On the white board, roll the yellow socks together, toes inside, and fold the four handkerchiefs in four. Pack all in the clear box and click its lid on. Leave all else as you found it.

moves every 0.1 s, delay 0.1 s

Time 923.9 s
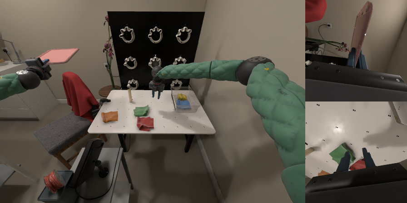C537 R504624438496600502594505465036e602538360 L341547425477489597502401489006e308549253 E502536

R465521480501484503500
R469524481501484504500
R476521484501485504500
R488512491501491503500
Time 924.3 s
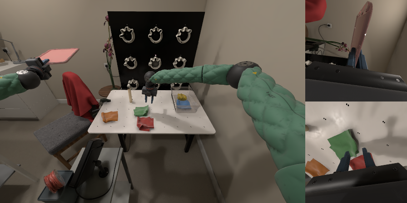C537 R491633431492600501599508488036e598544362 L341547425477489597502401489006e308549253 E502536

hold
hold
R501498498500500500500
hold
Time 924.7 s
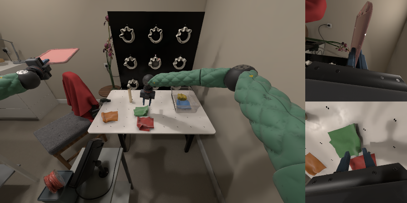C537 R489635430490599501599510493036e597545362 L341546425477489597502401489006e308549253 E502536

hold
R501508500500500499500
R501517500500500498500
R501527500500500498500
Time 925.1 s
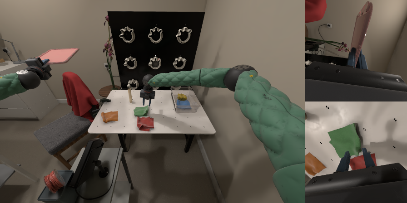C537 R489638430491600501599509493036e596547363 L341546425477489597502401489006e308549253 E502536

R501529501500500498500
R502530500
R501524499e486517503
R501519499
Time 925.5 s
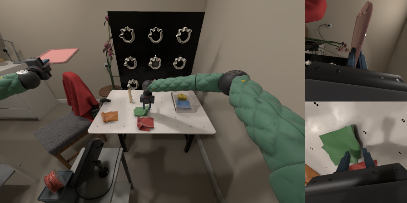C537 R489651430493600501600507493036e593553363 L341547425477489597502401489006e308549252 E502536

R501514499
R501507499
hold
hold
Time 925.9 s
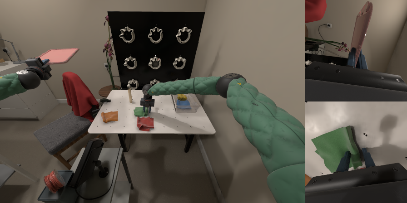C537 R489655430493600501600507493036e592555364 L341547425477489597502401489006e308549253 E502536

R501498499500500500495
hold
R500498499
hold
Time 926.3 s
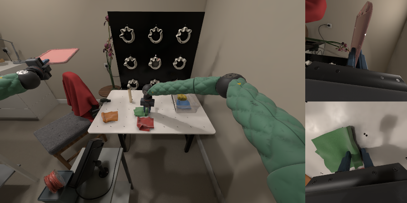C537 R488655430493600501600507493031e592555364 L341547425477489597502401489006e308549253 E502536

R500499499500500500493
R500499499
R498498499500500500490
R498498499501500500490
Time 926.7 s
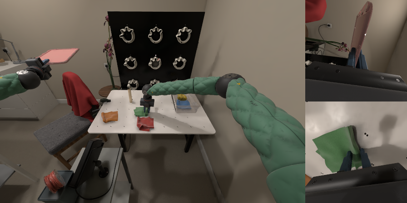C537 R488655430493600500600507493014e591555364 L341547425477489597502401489006e308549253 E502536

R498498499501500500497
R498499499500500500500
R498498500500500500494
R498499500
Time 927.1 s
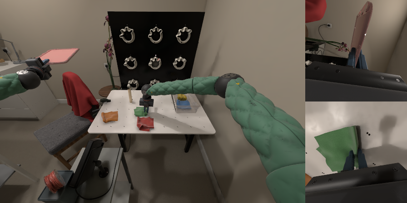C537 R487655430493600501600507493003e590555364 L341547425477489597502401489006e308549253 E502536

R499499499500500500505
hold
hold
R501498499500500500495
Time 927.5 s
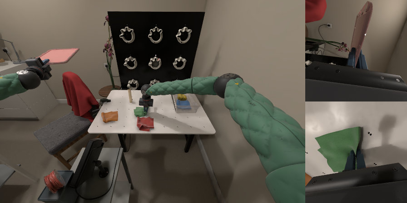C537 R486655430494600501600506493006e590556364 L341547425477489597502401489006e308549253 E502536

R500498499
hold
hold
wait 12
R499490500
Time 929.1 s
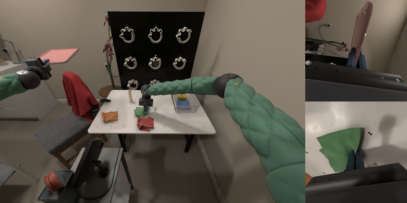C537 R486655430494600501600506493002e590556364 L341547425477489597502401489006e308549253 E502536

R496480500
R493470500
R491466499
R489462501500501499500
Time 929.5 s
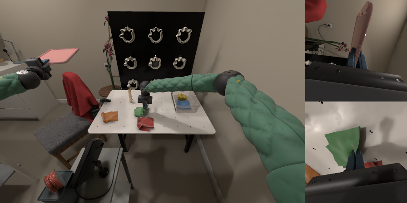C537 R483645431494600501600506493002e589550364 L341547425477489597502401489006e308549252 E502536

R487463502500502498500
R488465502500502498500
R491465503500503498500
R498466504500507498500
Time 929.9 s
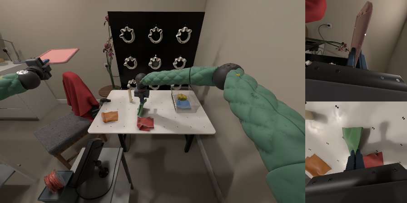C537 R479631432496600501599504490002e585543365 L341547425477489597502401489006e308549253 E502536

R504468503500511499500e491484500
R511469504499512499500
R515469505499513499500
R518471505499513499500
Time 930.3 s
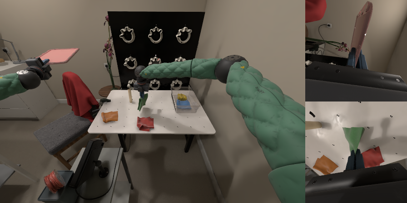C537 R481619434498600500597502474002e586535364 L341547425477489597502401489006e308549253 E502536

R521472506500513499500
R523475507500513498500
R523477507500513499500
R524480508500513499500
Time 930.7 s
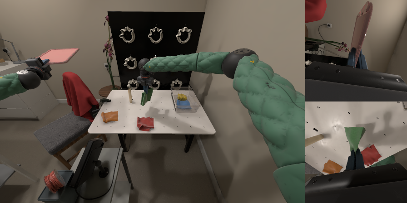C537 R491608438500600500589500455002e591529362 L341547425477489597502401489006e308549253 E502536

R527481510501514500500
R531483511501514500500
R534483511502514500500
R537483513502514501500
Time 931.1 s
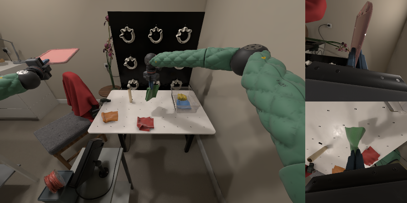C537 R502602442500600502580501440002e598525360 L341547425477489597502401489006e308549253 E502536

R539484514501515501500
R541486515501515500500
R542487516501515500500
R542488516502514500500
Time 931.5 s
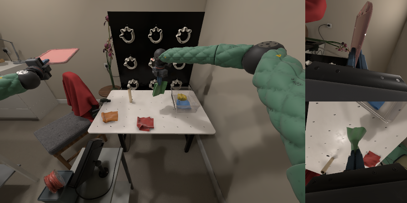C537 R517597449500600503566503425002e606523357 L341547425477489597502401489006e308549253 E502536

R542490517502514500500e507502498
R541492517501514500500e505503498
R540495518501514501500e503503499
R541499520502514501500e503507500
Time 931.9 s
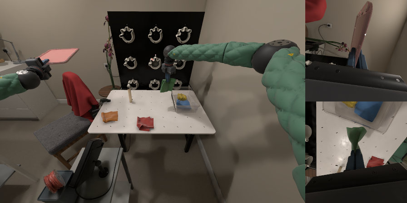C537 R534594456500600505549504413002e613521354 L341546425477489597502401489006e308549252 E502536

R541502522504513501500
R543507524504513501500
R546509527504514502500
R546512527504513502500
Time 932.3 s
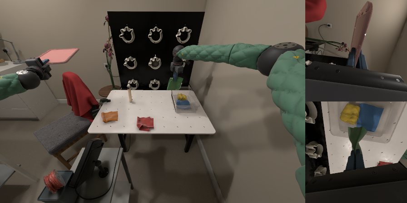C537 R553597468499599510530510405002e617525353 L341547425477489597502401489006e308549252 E502536

R543512526504513501500
R540512524504513501500
R534510521504514501500
R525506516504513502500
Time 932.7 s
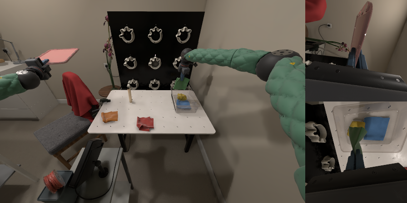C537 R567602477500599514514514402002e618530353 L340547425477489597502401489006e307549252 E502536

R517504510504512502500
R509501504503508501500
hold
hold
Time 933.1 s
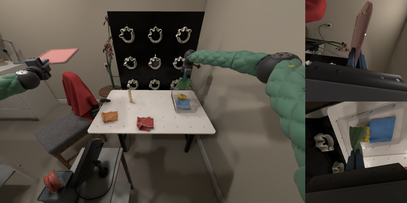C537 R571603480500598518502518402002e619531353 L340546424477489597502401489006e307549252 E502536

hold
hold
hold
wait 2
R502510505501500500500
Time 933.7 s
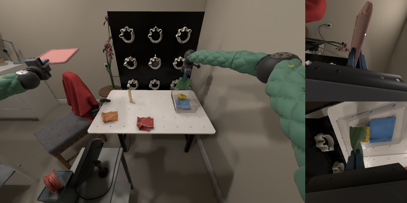C537 R571603480500598518502518402002e619531353 L340547425477489597502401489006e308549252 E502536

R502523511503500499500
R502534514504501499500
R501535513504501499500
R501528504504500499500
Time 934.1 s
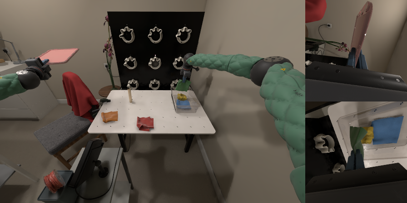C537 R571614485501598521502521402002e615539356 L340547425477489597502401489006e308549252 E502536

R502518493504500499500
R503511483505500500500e511503496
R502510477504500501500e514501494
R501515470504500500500e518500491
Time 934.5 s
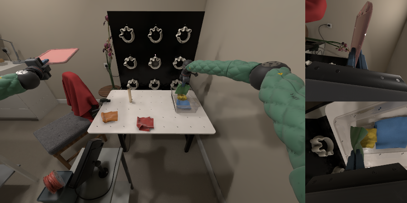C537 R572622481502596528502528404002e622538352 L341546424477489597502401489006e307549252 E502536

R501521465504500500500
R501519468
R502515473
R501513477500500500500
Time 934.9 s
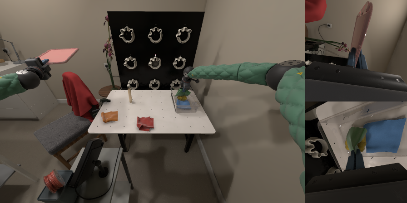C537 R572630469502595531502531405002e632537347 L340546425477489597502401489006e307549252 E502536

R501513477
R501518470496500501500
R502523464492500501500
R501522467490500501500
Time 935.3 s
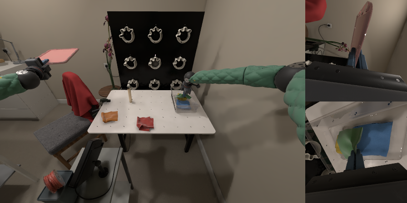C537 R572637459502596528502528404002e637539344 L340546425477489597502401489006e308549252 E502536

R501517475491500501500e496508503
R501513480491500501500e493510506
R501511484491500500500e492512506
R501511485493500500500e492513507
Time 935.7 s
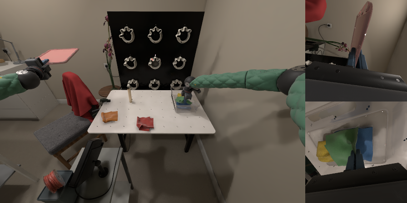C537 R572644450501599516502516401002e638541344 L340547425477489597502401489006e307549253 E502536

R501511487494500500500e492511506
R501508489495500501500e492509506
R501506492495500501500e492509505
R501503495e492509506
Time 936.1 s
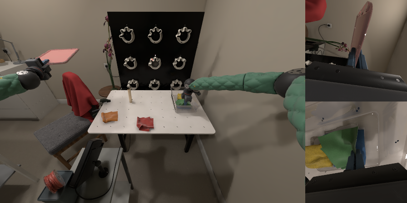C537 R572649445500600507502507400002e637543344 L340546425477489597502401489006e307550253 E502536

hold
hold
hold
hold
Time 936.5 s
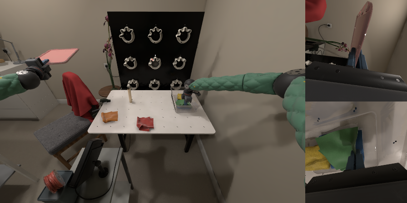C537 R572649445500600506502506400002e637543344 L340547425477489597502401489006e307549253 E502536

R501499498500500500514
R501499497499500500523
R500498497
R500497496499500500500
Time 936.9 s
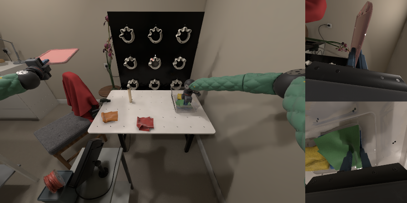C537 R572649444500600505502505400025e637543344 L340547425477489597502401489006e307549253 E502536

R500493493497500500500
R501490489496500500500
R501490487496500500500
R501494487496500500500
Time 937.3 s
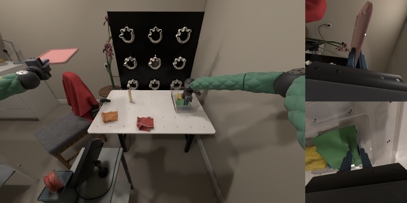C537 R572647441501600500502500400025e639542343 L340547425477489597502401489006e307549253 E502536

R501496489496500500500
R500494491496500500500
R499481493497500498500
R496465496499500496500
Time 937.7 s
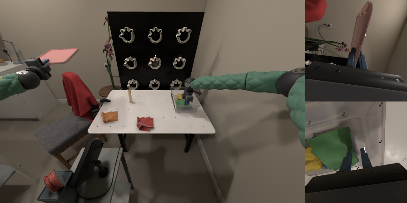C537 R572644437502600495502495400025e639540343 L340547425477489597502401489006e307549252 E502536

R492454498499500494500
R490454498499500494500
R493470498
R498488499
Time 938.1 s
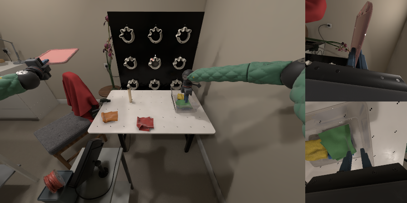C537 R568627437509599494502494400025e637531344 L340547425477489597502401489006e308549253 E502536

hold
hold
R493494497500494500503
R484488493499488499500e485496509
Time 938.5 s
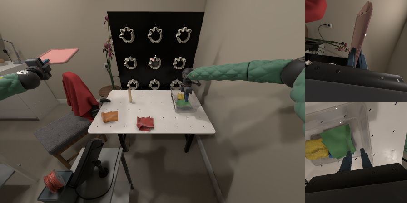C537 R567627436509599494504494400025e636531343 L340547425477489597502401489006e307549253 E502536

R477485490498484499500e482493510
R474487488498484499504
R472490485498484499500
R470492483498485499500
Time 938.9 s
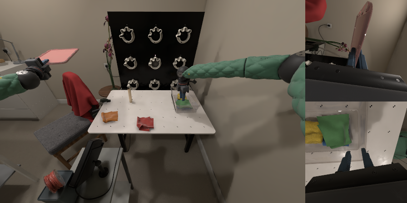C537 R557622432512599494527491404031e632527346 L340547425477489597502401489006e308549253 E502536

R468493482499485500500
R466494482499485500503
R465495482498484500500
R465497483498485499500
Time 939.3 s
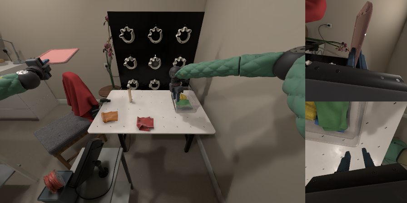C537 R543620425514599495547489412034e626525348 L340546425477489597502401489006e308549253 E502536

R464499484498484500500
R463500485498482501500e473503514
R462501486499482502500
R460501486499482502500
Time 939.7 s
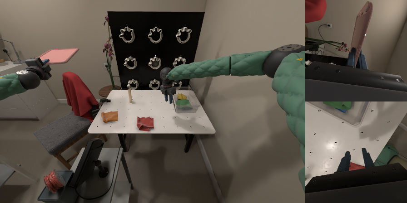C537 R528621419515599496567487427034e618524352 L341547425477489597502401489006e308549253 E502536

R459502486499482502500
R458503487499482502500
R458503487499482502500
R457505485498482502500
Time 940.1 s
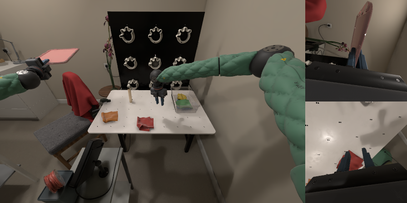C537 R510622414513599498583488446034e609526357 L341547425477489597502401489006e308549253 E502536

R458506485498482502500e465509513
R459506485499482502500
R459505484499481502500
R461508482499482502500
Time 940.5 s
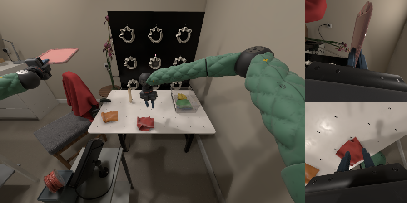C537 R493625408512599499595489470034e597528361 L341546425477489597502401489006e308549253 E502536

R460513480499482501500
R461519478499482500503
R466520479500483500500
R474518483500484501500
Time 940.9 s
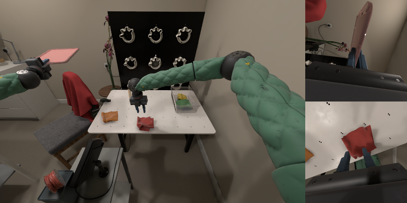C537 R477632400511599500599489495037e585533364 L341546425477489597502401489006e308549253 E502536

R487510490500490501500
R496503495
hold
hold
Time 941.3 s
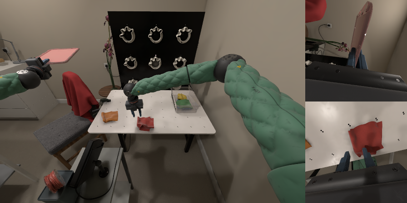C537 R474635398511599501599489504037e583535365 L341546425477489597502401489006e308549253 E502536

hold
hold
R501508500
R501517502500500501497
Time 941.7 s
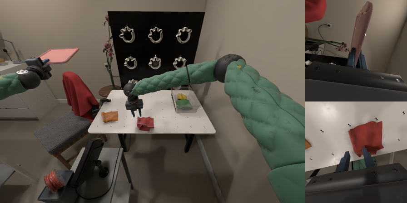C537 R474636398511599501599489504037e582536365 L341546425477489597502401489006e308549253 E502536

R501527502
R501530502500500501500
R501528501500500501500e489522503
R501524500e491518502
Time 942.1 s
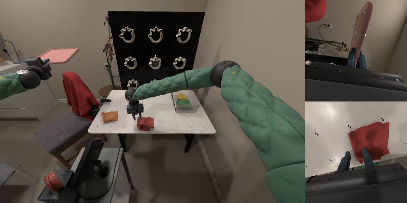C537 R474650399509600500600491504034e581544365 L341547425477489597502401489006e308549253 E502536

R501517499
R501514498
R500506499
hold
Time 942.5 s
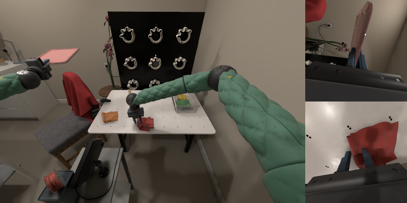C537 R474655399509600500600491504034e580547366 L341547425477489597502401489006e308549253 E502536

hold
R501498499500500500495
hold
hold
hold
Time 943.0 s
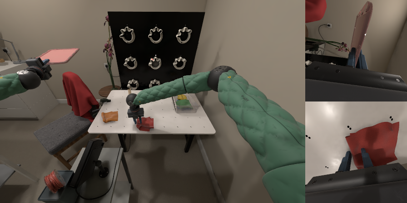C537 R474655399509600500600491504029e580547366 L341547425477489597502401489006e308549253 E502536

R502499499501500500492
R503499499
R504498499500500500495
hold
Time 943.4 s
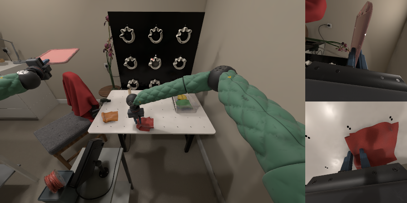C537 R474655399509600501599491504016e581547366 L341547425477489597502401489006e308549253 E502536

R503498500500500500494
R504499499
R504499499500500500497
R504499499
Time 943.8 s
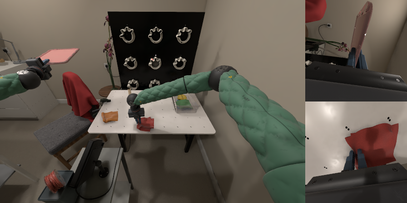C537 R475655399509600501599491504007e581547366 L341547425477489597502401489006e308549253 E502536

hold
hold
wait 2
R502500499
hold
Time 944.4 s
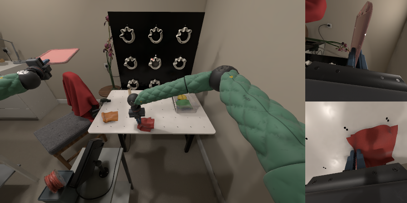C537 R476655399509600501599491504006e582547366 L341547425477489597502401489006e308549253 E502536

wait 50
R504491499
R506482499
R509471499500500501495
R511465498
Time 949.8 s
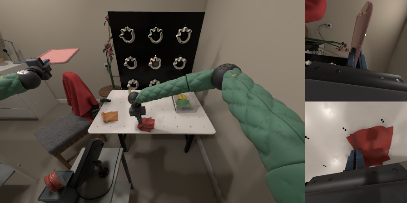C537 R478649399509600501600491504004e585544365 L341547425477489597502401489006e308549253 E502536

R514462499500501501500
R517465499500502501500
R519465500500503502500e519483494
R521465500500503503500
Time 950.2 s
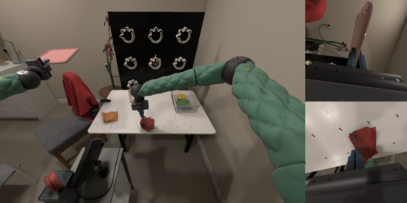C537 R484634399507600501600493501002e594535362 L341547425477489597502401489006e308549253 E502536

R521466503500507502500
R522467506500512501500
R522468510499515500500
R522468513499516500500
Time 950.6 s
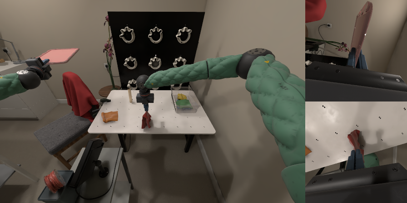C537 R493620403505600499599495484002e603528359 L341547425477489597502401489006e308549253 E502536

R523469518500516500500
R524470520500515500500
R525475520500515500500
R526477520500515500500
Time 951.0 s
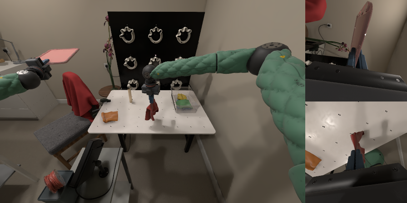C537 R502610410505600498594495465002e610523356 L341547425477489597502401489006e308549253 E502536

R526479521500515500500e504494497
R527481522501515501500e506494496
R529482524502515501500
R531483526502515501500
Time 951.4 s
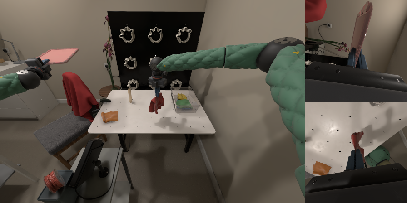C537 R512602420503600498584496446002e615519353 L341547425477489597502401489006e308549253 E502536

R532484527501515501500
R532485527501515501500
R532486529502515500500
R533487530502515500500
